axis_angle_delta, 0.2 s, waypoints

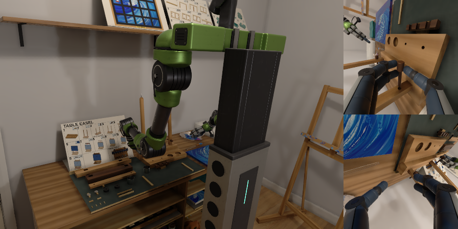R 507 -349 140, 48 62 -62, -35 78 51, 54, tips 0 -36 146, 12 35 147, -12 35 147. L 540 22 112, -5 -82 -57, -6 57 -82, 9, tips 0 13 145, 12 -15 146, -12 -10 146. Base. Camera -619 762 773, 75 -59 -29, -61 -79 6

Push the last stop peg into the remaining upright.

right position: 0.0 0.0 0.0; gripper: 5.5; thumb: 0.0 0.0 0.0; index: 0.0 0.0 0.0; middle: 0.0 0.0 0.0
left position: 0.5 -0.1 -0.1; rotation: 0.03 0.91 0.42 1.1; gripper: 0.0; thumb: 0.0 -0.6 -0.2; index: 0.0 0.8 -0.3; middle: 0.0 0.5 -0.2
base: 0.0 0.0 0.0
